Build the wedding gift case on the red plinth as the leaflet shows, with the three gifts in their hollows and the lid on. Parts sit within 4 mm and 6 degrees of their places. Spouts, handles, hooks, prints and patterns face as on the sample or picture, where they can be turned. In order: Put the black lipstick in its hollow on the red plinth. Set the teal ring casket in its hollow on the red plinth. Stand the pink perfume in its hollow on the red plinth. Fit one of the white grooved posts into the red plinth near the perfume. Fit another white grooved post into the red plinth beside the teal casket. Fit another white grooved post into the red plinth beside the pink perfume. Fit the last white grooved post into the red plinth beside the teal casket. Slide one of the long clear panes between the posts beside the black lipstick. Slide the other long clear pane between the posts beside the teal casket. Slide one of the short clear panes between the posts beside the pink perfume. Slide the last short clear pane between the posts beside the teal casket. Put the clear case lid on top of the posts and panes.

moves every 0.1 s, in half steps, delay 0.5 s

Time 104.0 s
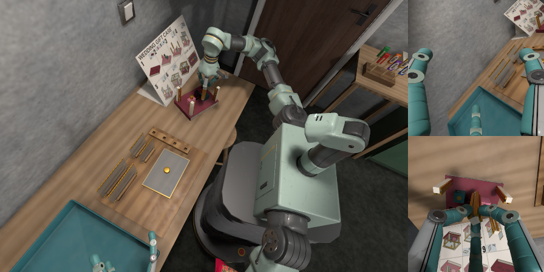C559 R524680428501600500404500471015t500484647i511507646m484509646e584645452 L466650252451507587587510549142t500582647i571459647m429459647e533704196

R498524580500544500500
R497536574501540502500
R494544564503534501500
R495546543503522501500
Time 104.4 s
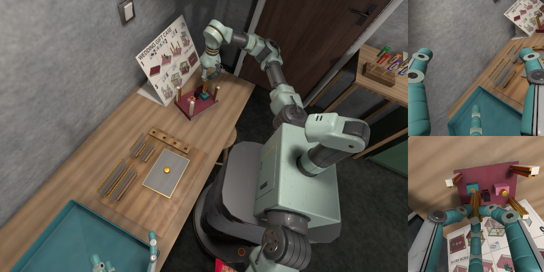C559 R525682443501600500400501499015t500485646i511507646m484509646e590646453 L466650252451507587587510549142t500582647i571459647m429459647e533704196

R496540521502512499500
R500524504
R502508499t499511495i494496497m511489493
R503498498501500502500
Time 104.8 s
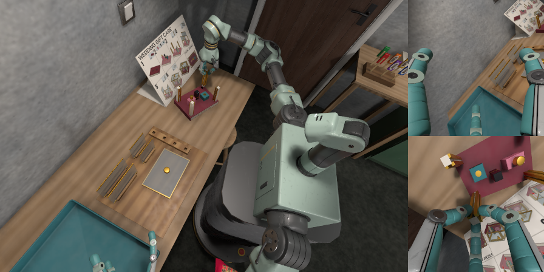C559 R525688457500600500403501526015t500485646i511507646m484509646e592648453 L466650252451507587587510549142t500582647i571459647m429459647e533704196

hold
hold
R501500497
R501504495
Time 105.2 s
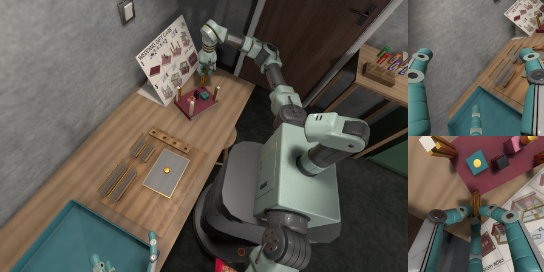C559 R524695462501600500406501534015t500485647i511507646m484509646e592651453 L466650252451507587587510549142t500582647i571459647m429459647e533704196

R501506495
R502506496
R501504497
R501504497500498500500
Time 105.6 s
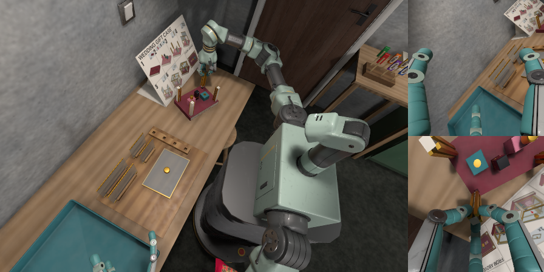C559 R524695462501600500406500534015t500485647i511507646m484508646e592651453 L466650252451507587587510549142t500582647i571459647m429459647e533704196

R499504498499498498500
R499504498501498497500
R499504498t499511495i495496497
hold
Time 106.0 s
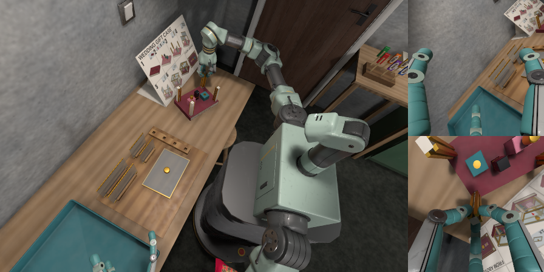C559 R524696461501600501406500534015t500485647i511507646m484508646e592651453 L466650252451507587587510549142t500582647i571459647m429459647e533704196

hold
hold
Rt499506498i498498499m506494497
Rt500501500i499500500m501500500
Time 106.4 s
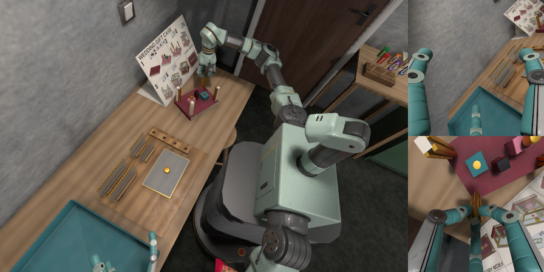C559 R524697461502600501406501533015t500485646i511507646m484508646e592651453 L466650252451507587587510549142t500582647i571459647m429459647e533704196

Rt500498500i501501500m499501500
Rt500497500i502501500m498501500
R502502499t500496500i504502500m497501500
Rt500494500i508504500m494503500
Rm495503500
Rm499501500
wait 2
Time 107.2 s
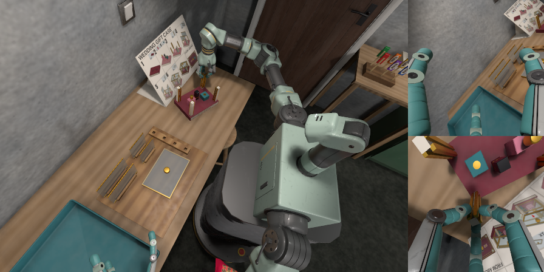C559 R523697461502600501405501533018t500482647i512507646m483510646e591652453 L466650252451507587587510549142t500582647i571459647m429459647e533704196

R502488499
R502472499i501500500
R503460501t500506500i496498500m504498500
R504458502499500503500
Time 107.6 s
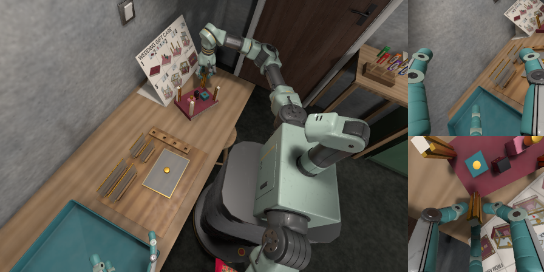C559 R524698461502600501406502533031t500477647i519511646m478512646e591652453 L466650252451507587587510549142t500582647i571459647m429459647e533704196

R504468502t500506500i496498500m504498500
R504482502t500506500i496497500m504498500
R503492501498500501500t500506500i496497500m504498500
Rt500506500i496497500m504498500
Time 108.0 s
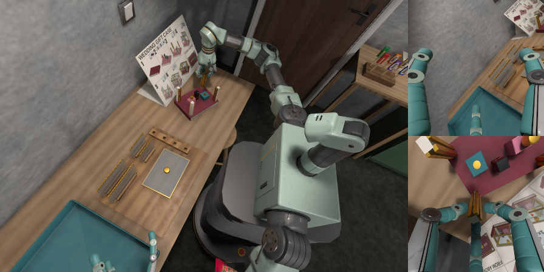C559 R523695461502600501406501533031t500476647i520511646m479512646e591651453 L466650252451507587587510549142t500582647i571459647m429459647e533704196

Rt500506500i496498500m504497500
Rt500506500i496498500m504497500
Rt500506500i495498500m504497500
Rt500505500i495498500m505498500
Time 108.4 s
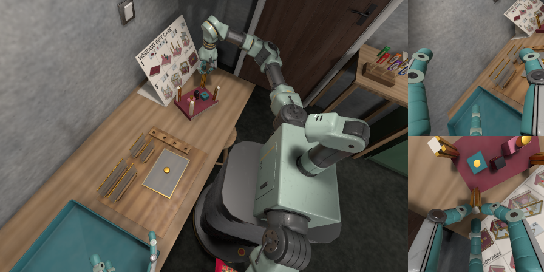C559 R524690462501600500406500533018t500485647i515509647m484509647e591649453 L466650252451507587587510549142t500582647i571459647m429459647e533704196

Ri495497500m505498500
R501498497t500502499i495497499m505497499
Ri497498499m504498499
R500496496t500506497i494496497m506497497
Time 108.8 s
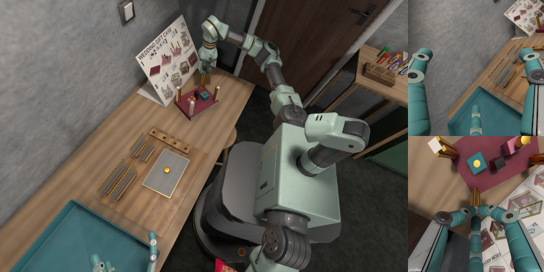C559 R524690462500600500405501533006t500492647i511506647m489506647e591649453 L466650252451507587587510549142t500582647i571459647m429459647e533704196

Rt500506497i494496496
hold
R503498498
Ri495496497
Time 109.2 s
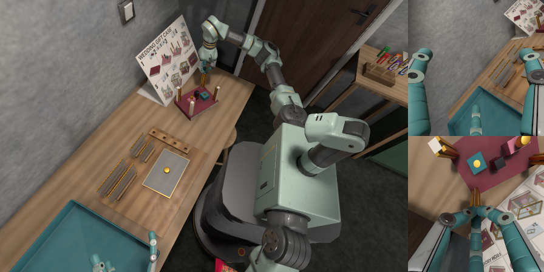C559 R524690462500600500406501533000t500494648i507505648m492505647e591649453 L466650252451507587587510549142t500582647i571459647m429459647e533704196

hold
R503504501
R504510502501498502500t500504497i495497497m504497497
R504514502
R503516501i496497497
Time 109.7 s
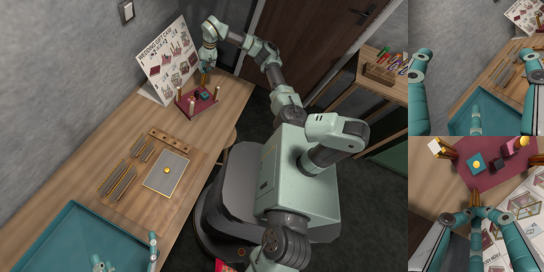C559 R524690461500600500405501533000t500495647i507505647m493505647e591649453 L466650252451507587587510549142t500582647i571459647m429459647e533704196

R502522499t500514492i484490489m517490489
R502528499t500524484i472483476m528484476
R502530499t500529479i467480468m533480468
R501532502m532480469
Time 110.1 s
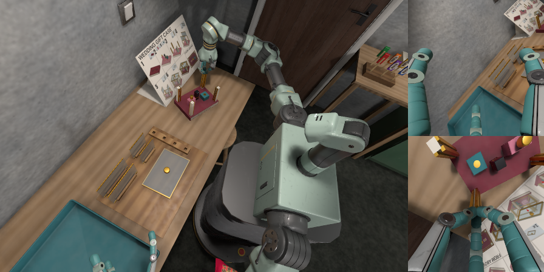C559 R524691462500600500405500532000t500494647i507505647m493505647e592649453 L466650252451507587587510549142t500582647i571459647m429459647e533704196

R503532501i468480469
R501534502t500527481i469480470m531481470
R502522503t500519487i476484480m524485480
R502508503t500504497i492493494m509494494
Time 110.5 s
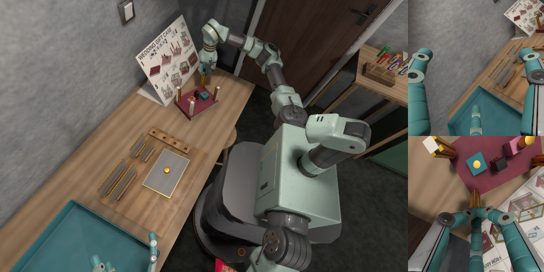C559 R524694461499600500405499532000t500496646i505505646m494504646e592650453 L466650251451507587587510549142t500582647i571459647m429459647e533704196

R502494503t500492501i504500501m496501501
R503484501t500492501i506502501m495502501
R504482500
hold
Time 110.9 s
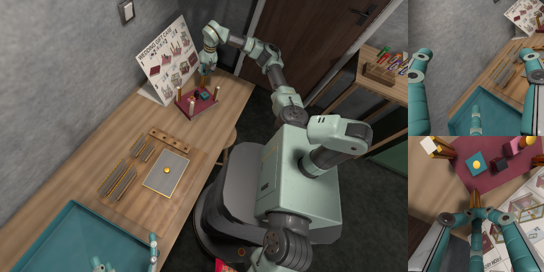C559 R524694461498600501405498532000t500497645i505505645m495505645e593651453 L466650251451507587587510549142t500582647i571459647m429459647e533704196

hold
hold
hold
R495488491500496500500t500495500i504502500m496502500
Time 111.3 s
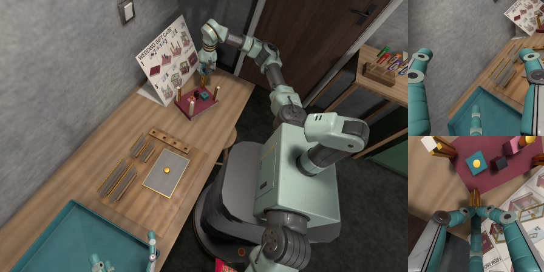C559 R524693462500600500405500532005t500489646i509505646m491505646e592650453 L465650252451507587587510549142t500582647i571459647m429459647e533704196

R489478481498490501500t500493500i506503500m494503500
R479476464495480503500
R470482450493470504500
R463488438491464505500
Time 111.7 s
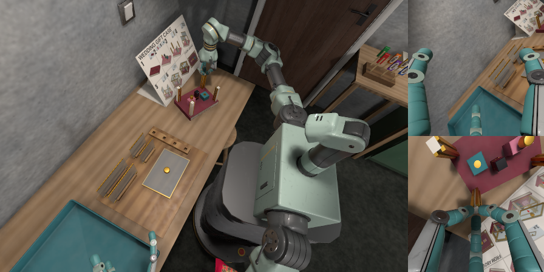C559 R524692461500600500405500532009t500488646i511507646m489506646e592650453 L466650252451507587587510549142t500582647i571459647m429459647e533704196

R458490432491460508500
R457492430491458508500
R457492430492458510500
R459494431492458510500
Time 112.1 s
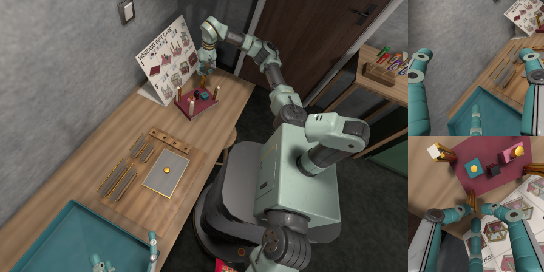C559 R521689457499600498403499524021t500481646i516509646m484509646e590649453 L466650252451507587587510549142t500582647i571459647m429459647e533704196

R459494431490460511500
R459494431490460511500
R458496432493460511500
R458496432494458513500
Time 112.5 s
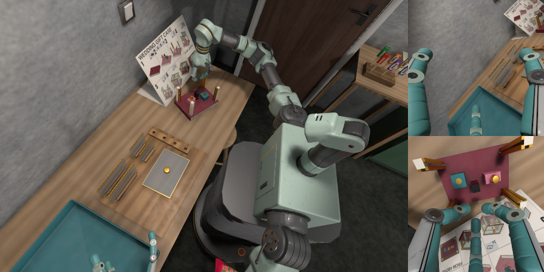C559 R513688445496600492400496498022t500481646i517510647m483509647e584650452 L466650252451507587587510549142t500582647i571459647m429459647e533704196

R458496432494458513500
R459496431492460514500
R459498431492460514500
R459498431493460516500
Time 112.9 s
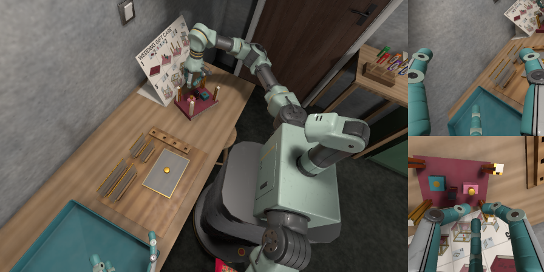C559 R505687432493599485405488472022t500481646i517510647m483509647e576651450 L466650252451507587587510549142t500582647i571459647m429459647e533704196

R458498432494460517500
R458498432494462517500
R458498432496462516500
R459498431497462518500
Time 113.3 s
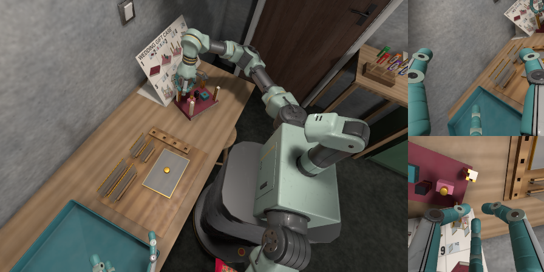C559 R496687419490597478416479449022t500481646i517510647m483509647e568653448 L466650252451507587587510549142t500582647i571459647m429459647e533704196

R459500431495460519500
R459500431495460519500
R458500432496462521500
R458500432496464521500
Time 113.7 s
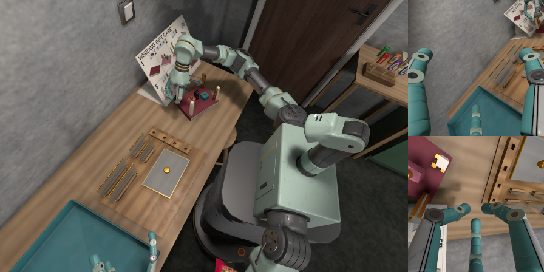C559 R488687406486595471435469431022t500481646i517510647m483509647e560655444 L466650252451507587587510549142t500582647i571459647m429459647e533704196

R458502432496464521500
R459502434497462523500
R459500434497462523500
R459500434498464524500
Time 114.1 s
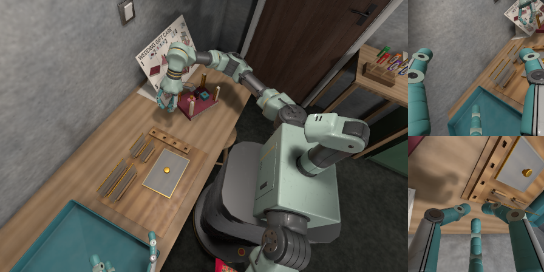C559 R480687393483592465458461418022t500481646i517510647m483509647e552657439 L466650252451507587587510549142t500582647i571459647m429459647e533704196

R459502431498466524500
R459502431498466524500
R459502431498464524500
R459502434499466526500
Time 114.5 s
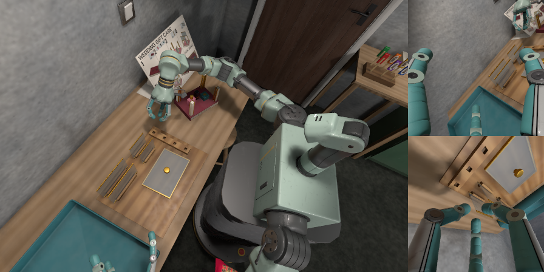C559 R471688380480589459485455412022t500481646i517510647m483509647e544660433 L466650252451507587587510549142t500582647i571459647m429459647e533704196

R459504434497466527500
R459504434498466529500
R460504433498466529500
R460504433500468528500
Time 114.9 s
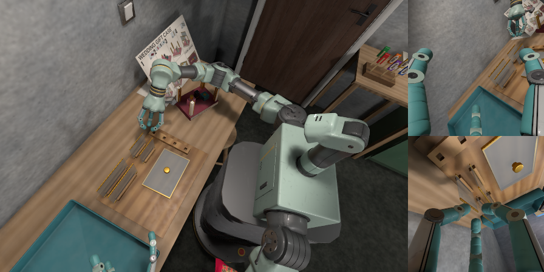C559 R463688367477585453513454412022t500481646i517510647m483509647e536662426 L466650252451507587587510549142t500582647i571459647m429459647e533704196

R459504434500468528500
R459504434501470530500
R459506434500470532500
R459506434500470532500
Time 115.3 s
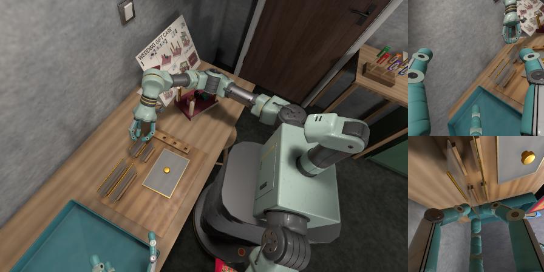C559 R454689354474580446540458418022t500481646i517510647m483509647e529664418 L466650252451507587587510549142t500582647i571459647m429459647e533704196

R459506434500470532500
R459508434502470531500
R460510433502472531500
R463512438501474530500
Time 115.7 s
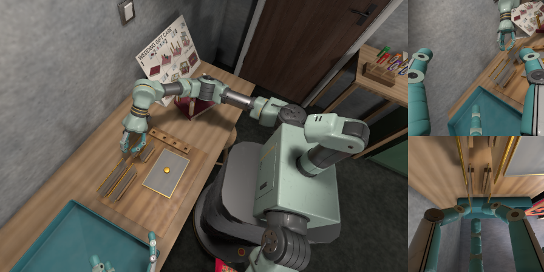C559 R446690341472576441562468429022t500481646i517510647m483509647e523666409 L466650251451507587587510549142t500582647i571459647m429459647e534704196

R467514445500478528500
R478518462501484521500
R487522478501490513500
R496516493
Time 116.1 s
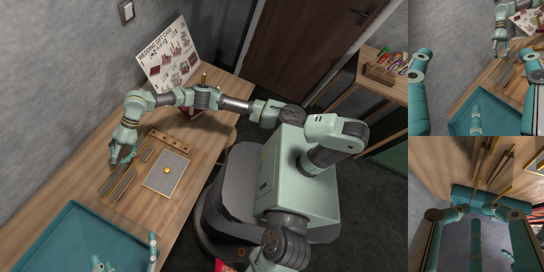C559 R438692328470571436580483443022t500481646i517510647m483509647e518667398 L466650251451507587587510549142t500582647i571459647m429459647e533704196

hold
hold
hold
hold
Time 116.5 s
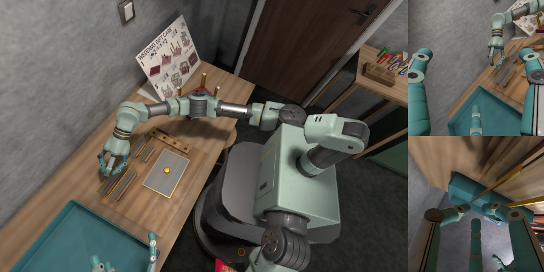C559 R432696318468566432589496455022t500481646i517510647m483509647e514669387 L466650251451507587587510549142t500582647i571459647m429459647e533704196

hold
R504496502
hold
hold
R504496502
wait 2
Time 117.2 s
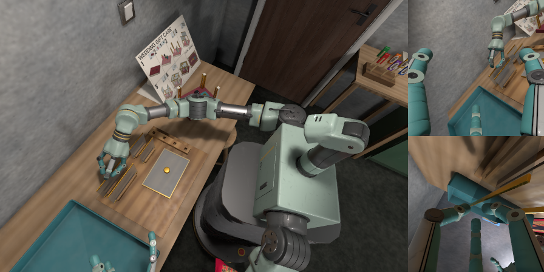C559 R431697318468566432590498456022t500481646i517510647m483509647e514670386 L466650251451507587587510549142t500582647i571459647m429459647e533704196

R505508501
R506520503499500498500
R506530503
R504532502
R504530500
R504524500
R503514501
hold
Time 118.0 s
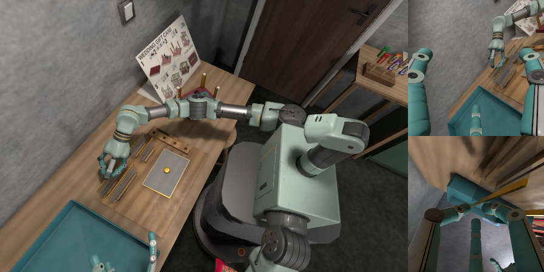C559 R431699318468566432590498456022t500481646i517510647m483509647e515671386 L466650251451507587587510549142t500582647i571459647m429459647e533704196

R504498502
Rt500504500i496498500m504498500
hold
Rt500504500i496498500m504498500
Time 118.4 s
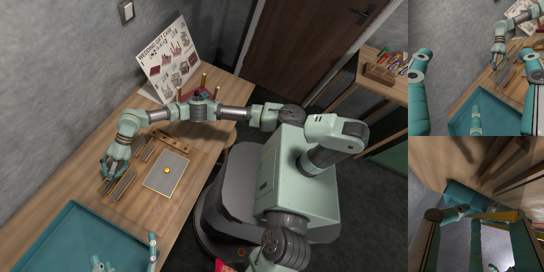C559 R432705318468566432590497456022t500481646i517510647m483509647e515675385 L466650251451507587587510549142t500582647i571459647m429459647e533704196

Rt500504500i496498500m505498500
Rt500504500i496498500m504498500
Rt500504500i496497500m504497500
Rt500504500i495497500m505497500
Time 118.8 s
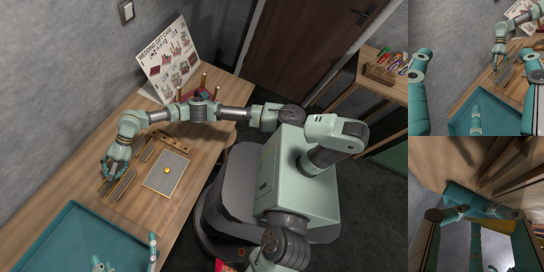C559 R432706318468566432590497456021t500482646i517509647m484509647e516675385 L466650251451507587587510549142t500582647i571459647m429459647e533704196

Rt500501500i495497500m505497500
Rt500499500i499500500m505497500
Rt500504498i495497497m505496497
Rt500512494i489493492m511493492
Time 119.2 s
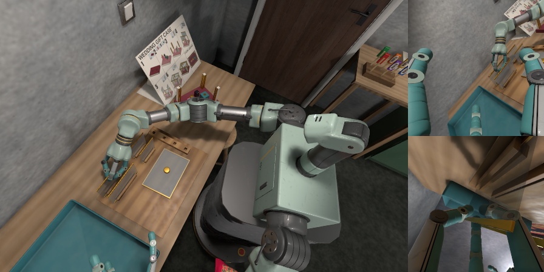C559 R432706318468566432590497456010t500487646i512507647m489507647e516675385 L466650251451507587587510549142t500582647i571459647m429459647e533704196

Rt500518490i481489486m517489486
Rt500517490i481489486m517488486
Rt500516491
hold
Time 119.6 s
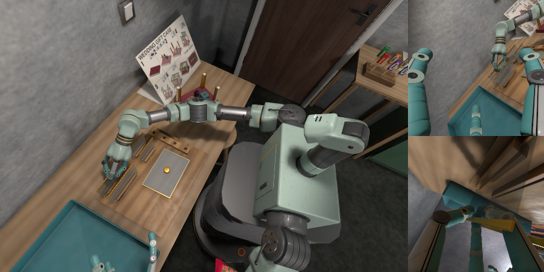C559 R432706318468566432590497456004t500488647i508505647m493505648e516675385 L466650251451507587587510549142t500582647i571459647m429459647e533704196

hold
R503478501
R503460501
R503442501
R505436501
R511430507
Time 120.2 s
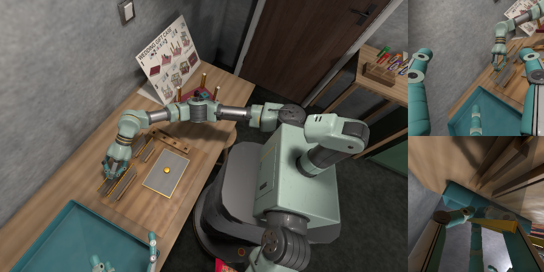C559 R432706318468566432590497456000t500490646i506504645m495504646e516675385 L466650251451507587587510549142t500582647i571459647m429459647e533704196

R520426514500502500500
R541424534500504500500
R563426551500506500500
R578432570502508499500m516487487
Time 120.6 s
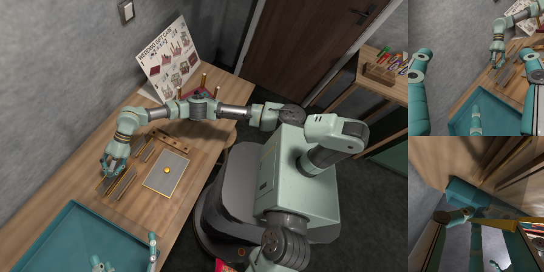C559 R432699318468566432590497456000t500490646i506504645m495504646e515672386 L466650251451507587587510549142t500582647i571459647m429459647e533704196

R585442577502508499500
R585452585502508499500e552494592
R584460587502508499500e559500588
R585464592501508497500
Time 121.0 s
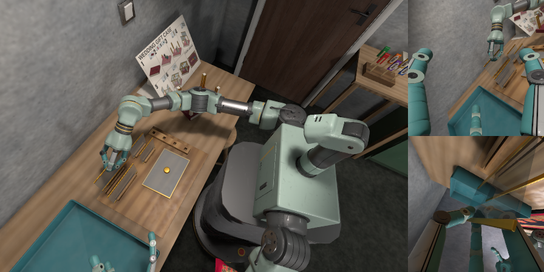C559 R436686322467566432589497454000t500490646i506504645m495504646e515666392 L466650251451507587587510549142t500582647i571459647m429459647e533704196

R582468596502508499500
R580472599502508499500
R578476600502508499500
R576478601502508499500
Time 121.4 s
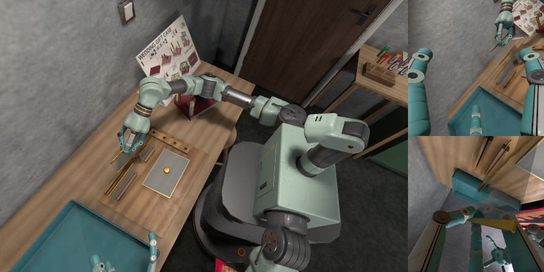C559 R451676337463567435586498449000t500490646i506504645m495504646e524664411 L466650252451507587587510549142t500582647i571459647m429459647e533704196

R573482603502510499500t501516491m515487487
R569484605502510499500
R568484606502510499500
R565488610502508499500
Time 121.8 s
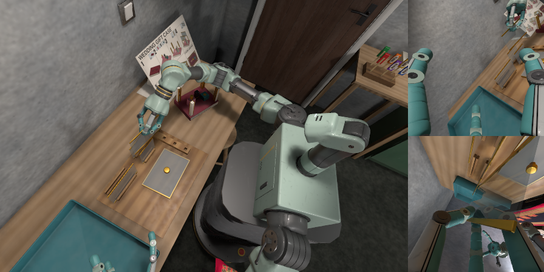C559 R466671354460568438583498444000t500490646i506504645m495504646e537663427 L466650252451507587587510549142t500582647i571459647m429459647e534704196

R563490611502508499500
R560492613500510500500
R557494613500510500500
R554496615500510500500
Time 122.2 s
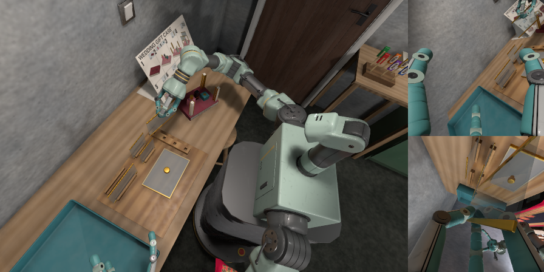C559 R479668374456568442579498438000t500490646i506504645m495504646e554661440 L466650252451507587587510549142t500582647i571459647m429459647e534704196

R552498616502510499500t501516491m515486487
R548500616502510499500
R546502617502510499500
R543504619501510502500
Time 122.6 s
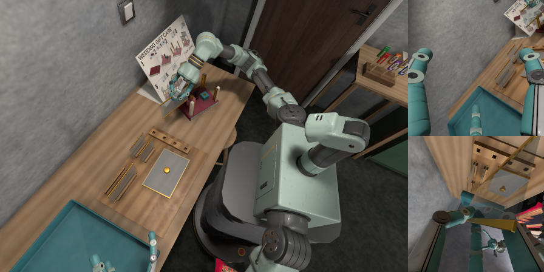C559 R490666395452569445575499434000t500490646i506504645m495504646e574659449 L466650252451507587587510549142t500582647i571459647m429459647e534704196

R540506618501510502500
R531510612501508502500
R526514599500508500500
R516522570
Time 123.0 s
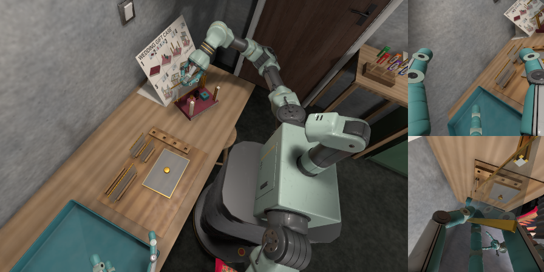C559 R499666417449569449570499429000t500490646i506504645m494503646e591655453 L466650252451507587587510549142t500582647i571459647m429459647e534704196

R509524539502504499500
R504518514t501516491m514486488
hold
hold
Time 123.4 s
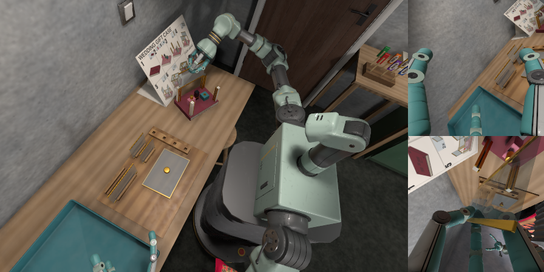C559 R505668439446569452566499425000t500490646i506504645m494503646e602652453 L466650252451507587587510549142t500582647i571459647m429459647e534704196

hold
hold
hold
R501498495
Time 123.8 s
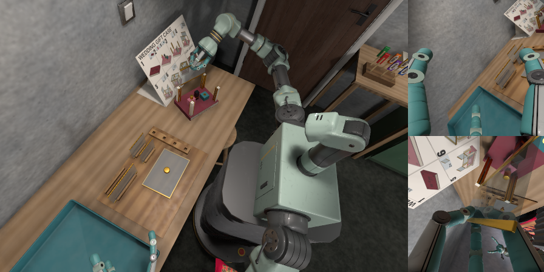C559 R507672446445569453564499423000t500490646i505504645m494503646e603652453 L466650252451507587587510549142t500582647i571459647m429459647e534704196

Rt501516491
Rt501516491
R501496497t501516491
Rt501516491
Rt501516491
R502498499t501516491m514485488
R500502500t501516491
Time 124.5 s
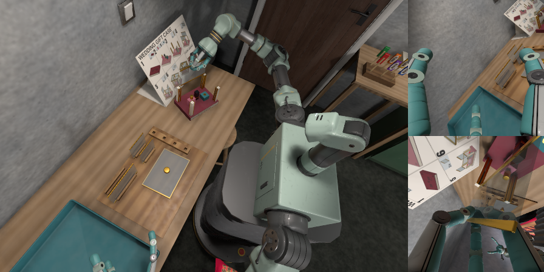C559 R507673446445569453564500423000t500490646i505504645m494503646e604652453 L466650252451507587587510549142t500582647i571459647m429459647e534704196

R499508503t501516491
R498510501t501516491
R500510500t501517490
R501506497t502517490
R500504496501500502500t502517490
R501500495502498503500t502517490
